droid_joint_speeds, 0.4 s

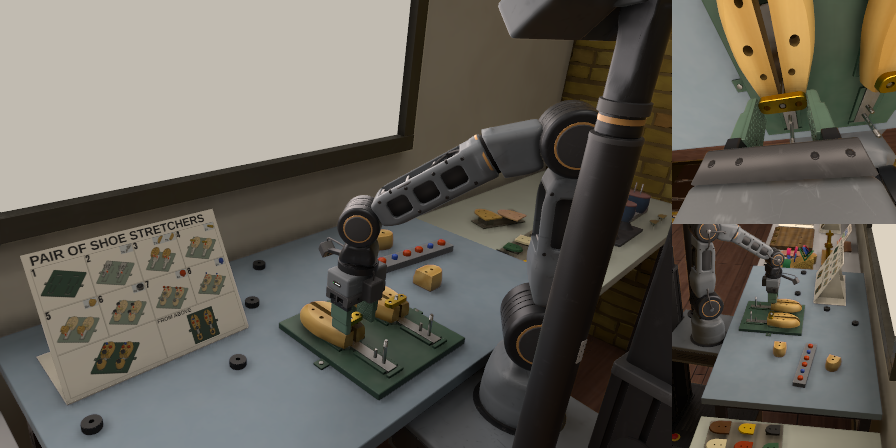R joints -41 -4 131 0 54 34, 291 199 73, 0 0 -100, 12 -99 0, 52. Torso joints 327. Base. Camera -316 730 600, 72 -57 -40, -60 -80 5

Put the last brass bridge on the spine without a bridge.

[0.00, 0.04, 0.03, 0.00, -0.07, 0.00, 0.57, 0.000, 0.000, 0.000, 0.000]
